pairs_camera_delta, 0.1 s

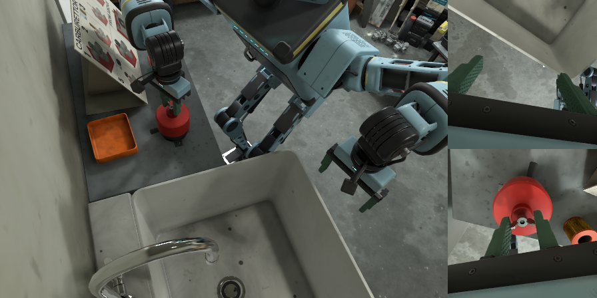R -147 -120 954, -5 52 85, -76 -57 31, 34. L 267 84 755, -6 53 85, -62 -69 38, 110. Base. Camera 878, 6 -53 -85

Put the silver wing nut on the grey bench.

R: position x=-1 y=-1 z=-1 rotation rx=+0.0 ry=-0.2 rz=+0.1 grip=-6 | L: position x=+0 y=+0 z=+0 | base forward=+0 left=+0 turn_left=+0.0
